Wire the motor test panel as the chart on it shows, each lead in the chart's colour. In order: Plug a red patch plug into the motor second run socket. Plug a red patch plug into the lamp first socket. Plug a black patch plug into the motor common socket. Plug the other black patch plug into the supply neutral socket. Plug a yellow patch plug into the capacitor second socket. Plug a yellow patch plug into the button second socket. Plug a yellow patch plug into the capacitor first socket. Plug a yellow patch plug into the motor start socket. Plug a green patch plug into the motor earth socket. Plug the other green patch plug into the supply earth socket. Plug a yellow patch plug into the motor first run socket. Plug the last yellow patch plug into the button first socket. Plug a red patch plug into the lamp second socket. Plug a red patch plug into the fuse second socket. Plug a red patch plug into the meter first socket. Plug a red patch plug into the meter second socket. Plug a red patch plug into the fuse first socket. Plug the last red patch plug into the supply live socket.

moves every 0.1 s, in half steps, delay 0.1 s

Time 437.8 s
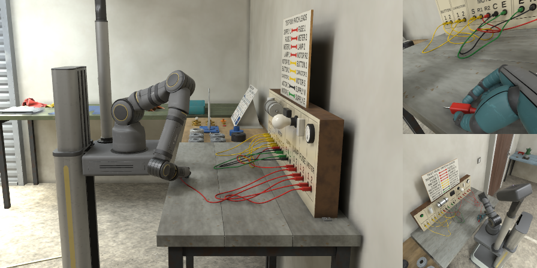C512 R477621632478553582597500526008t514524604i513554604m505537562e480531620

Ri499505501
Rt498501501i499501501
Rt499506500i500497501
Rt499507499i500496500
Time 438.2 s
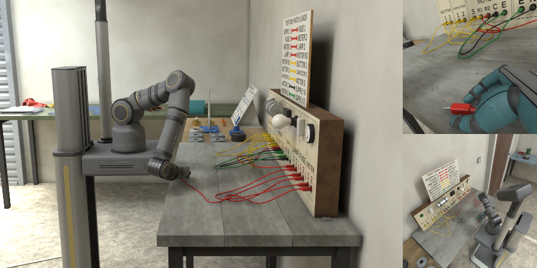C512 R477621632478553582597500526011t514522605i513557606m505536563e480531620

Rt499508499i500494500
Ri500493500
R500502500t499504500i500493500
Rt499504500i500492499
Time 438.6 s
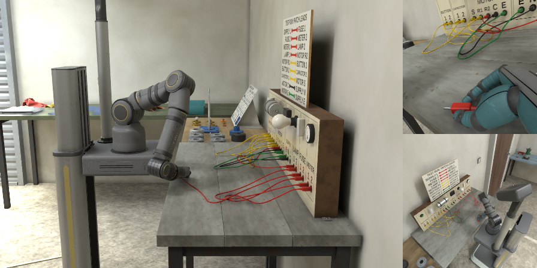C512 R477621632478553582597499526002t514529605i513553607m505536563e480531620

Rt499500500
Rt500512495i502484494m500500498
Rt502523489i505474487m500500497
Rt503531483i506468481
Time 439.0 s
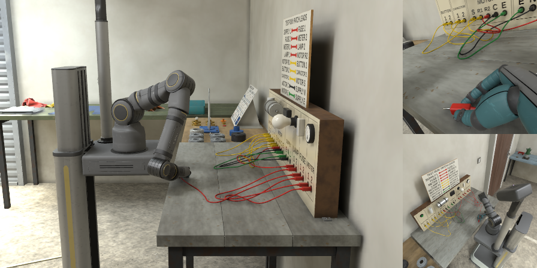C512 R477621632478553582597499526000t514530604i513549606m505536561e480531620

Ri506470482m500500497
hold
Rt503529484i506469482m500500497
hold
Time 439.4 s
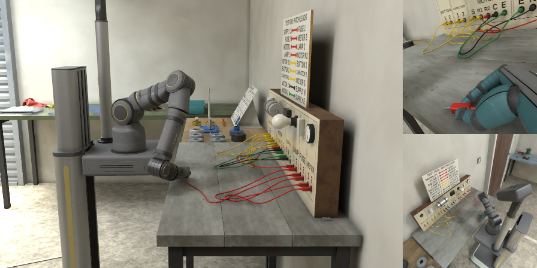C512 R477621632478553582597500526000t514531604i514549606m505537557e480531620

hold
Ri505473485m499497497
hold
hold
Rt503529485i505472485
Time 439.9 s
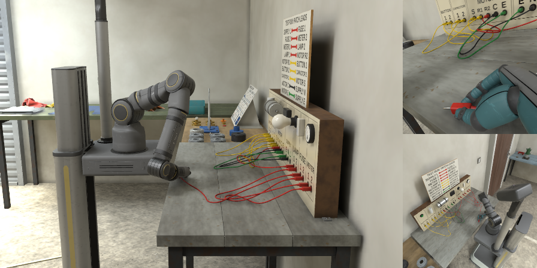C512 R477621632478553582597500526000t514531604i514549606m504534554e480531620

Rm500500499
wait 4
R510478500
R524456498
R556434495
R590424490500502500500
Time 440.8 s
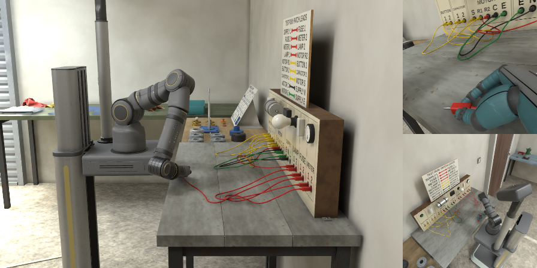C512 R478619632478553582597500526000t514531604i514549606m505534554e479529621

R620428487500518500500
R634436485500536500500
R634446485500558500500
R625456486501574498500
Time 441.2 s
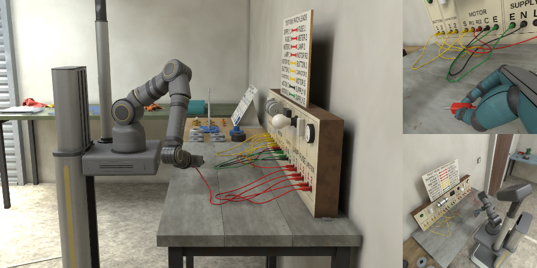C512 R495608630485554583598500517000t514531604i514549606m505534554e475518628

R614464488501584498500
R604470488501590498500
R596474489501592498500e464452548
R590476490500592500500
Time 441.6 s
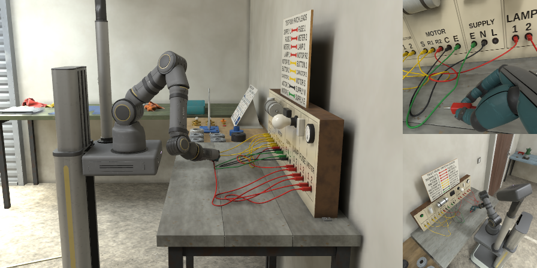C512 R514602629520553582597500477000t514531604i514549606m505534554e470511633

R586478492500592500500
R585480494500592500500
R584484495502592501500
R582486497502592501500
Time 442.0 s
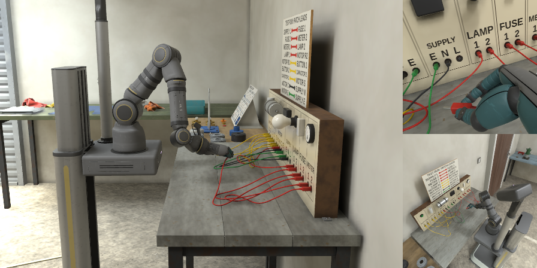C512 R529598627555553565577499436000t514532604i514549606m505534554e465505642

R586488499502592501500
R590490500502592501500
R594494501502592501500
R602500501502590501500e537546608
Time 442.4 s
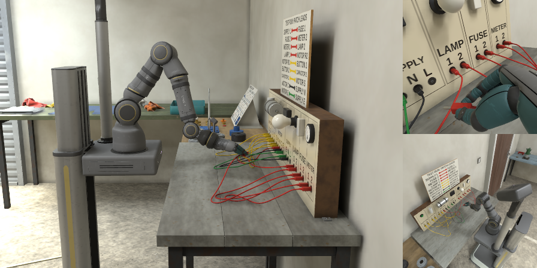C512 R541596625576552538545499411000t514532604i514549606m505534554e464504649

R612510504502586501500e556574609
R621522508502580501500e570598593
R617536510503562502500e573604562
R602548511503540502500e570598530
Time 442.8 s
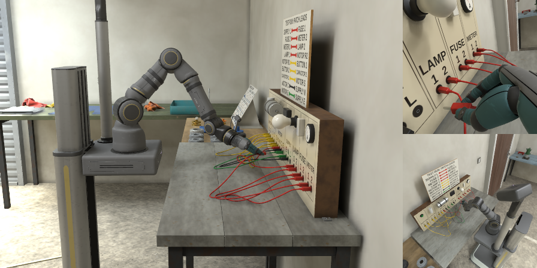C512 R560596623585552497497498400000t514532604i514549606m505534554e473516666

R575548506
R552540501
hold
R514514498
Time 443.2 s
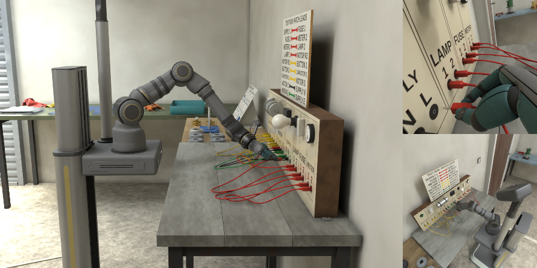C512 R571602624584553487485500401000t514532604i514549606m505534554e480525667

hold
hold
hold
hold
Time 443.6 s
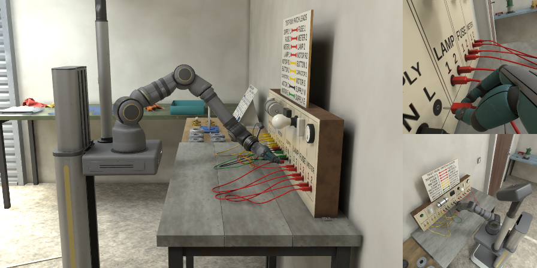C512 R573604624584553487484500401000t513532604i514549606m505534554e481527667

R506498499502500501500
R510496500500502503500
R514496498
R514496498
R514498498
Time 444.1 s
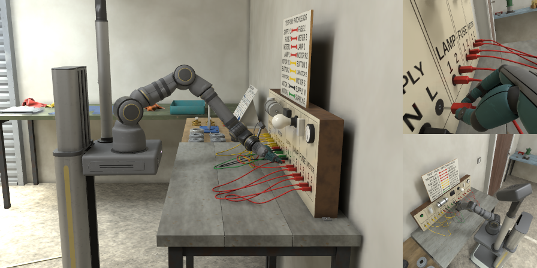C512 R574604624583554486484500401000t513532604i514549606m505534554e482528666

R516498499
R519500502
R522500501
R523500502
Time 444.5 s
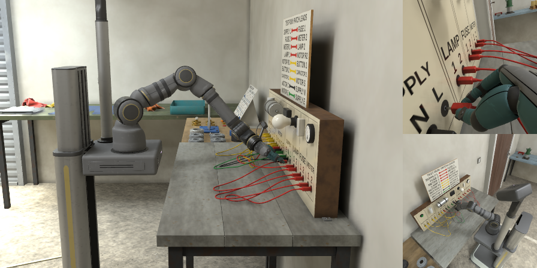C512 R576604624583554486483499401000t513532604i514549606m505534554e483529665

R523500502
R522500504
R524500505
hold
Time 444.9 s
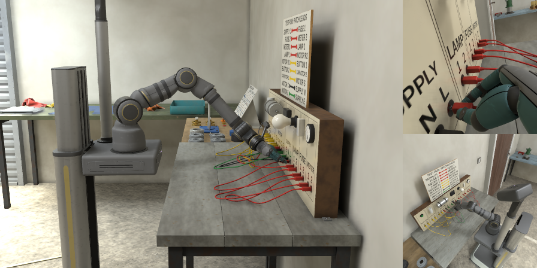C512 R578604624583554485483499401000t512533603i513550606m505534554e484531665

R516500505
hold
hold
hold
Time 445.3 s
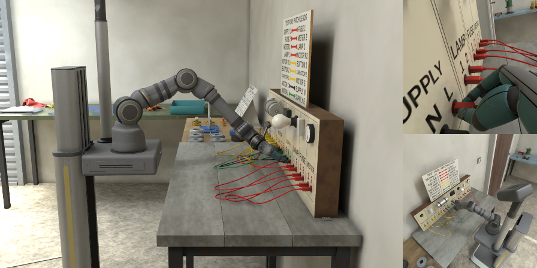C512 R579603624583554485483499401000t511534603i513552606m505534554e484531664

R504502498
R498502496
R496502495
hold
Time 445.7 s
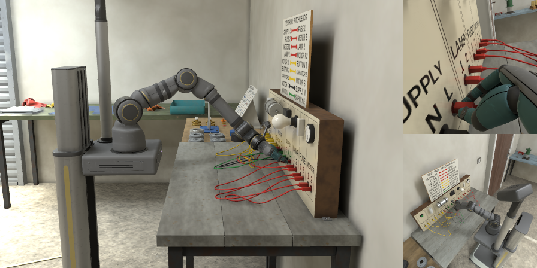C512 R579604624583554486483500401000t512534603i513552606m505534554e484530665

R500500497
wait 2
Rt502514494i502484494
Rt500501500i500499500
Rt500499500i500501500
Rt500499500i500502500
Rt500499499i500502499
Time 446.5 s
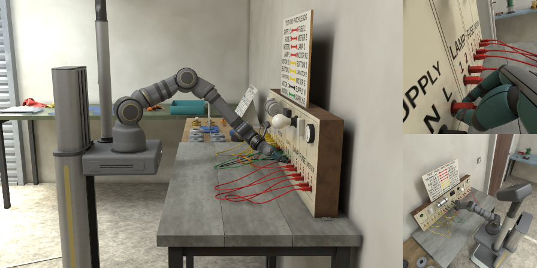C512 R579603624583554486484499401000t511531604i513553606m505534553e483530665

Rt500498500i500502500
Rt501491500i500506499m500501503
Rt501482501i500510500m501501503
Rt501482501i500512500m501501506
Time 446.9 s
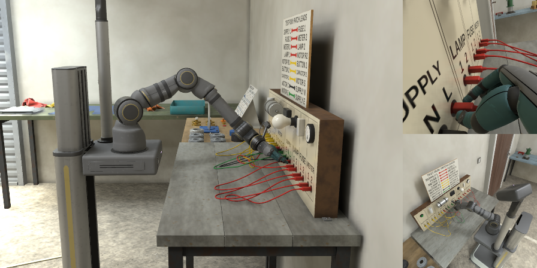C512 R579604624583554486484499401007t512526604i513557606m505534555e484530664

Rt501485501i500508500m500502506
Rt500487500
Rt499487500m500501503
Rt497489500
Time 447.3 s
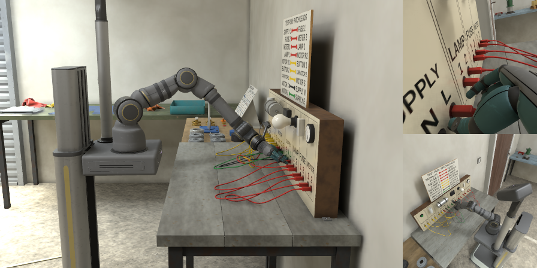C512 R579603623583554486483500401024t516515604i513567606m505536561e483530664

Rt496489500
Rt495489499
hold
Rt494489499
R501504508
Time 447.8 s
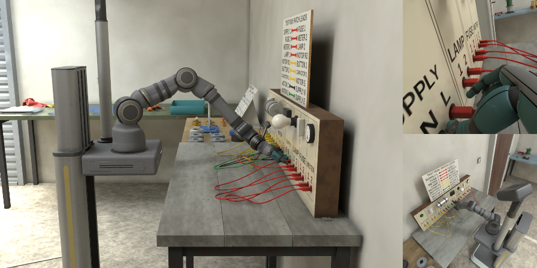C512 R578603623583554486483500401026t515513604i513567606m505536562e483530664

R491498508t493488500
R476488509
R450472510t493488499
R424454508t493490499
R401440506t493490499
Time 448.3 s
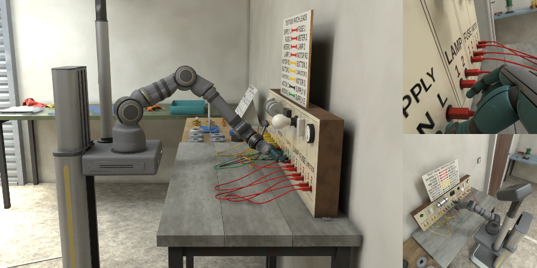C512 R575601623583554486483500401029t512510605i513567606m505536562e480525666

R385434504
R376432499t503505500
R373434500t505509501
R371438498
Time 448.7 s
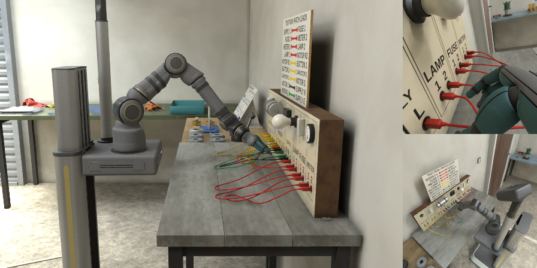C512 R561593624583554486484499401037t508502604i513567606m505536562e471514666

R373442500t502505500
R383450500
R400462497
R426476499
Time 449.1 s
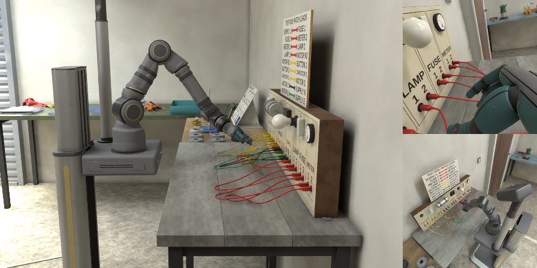C512 R540583624583554486484500401028t512511604i513567606m505536562e453499660

hold
hold
hold
R498500499
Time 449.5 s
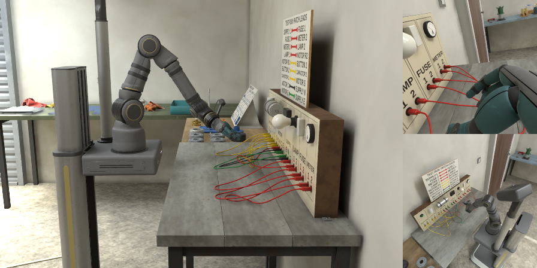C512 R533581624583554486484499401028t512511604i513567606m505536562e448497657

hold
hold
hold
hold
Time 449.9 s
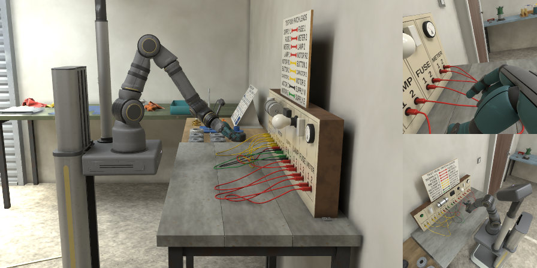C512 R533581624583554486484499401028t512511604i513567606m505536562e448497657

hold
hold
hold
hold
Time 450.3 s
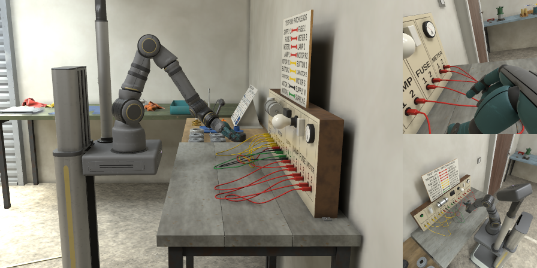C512 R533581624583554486484499401028t512511604i513567606m505536562e448497657

done
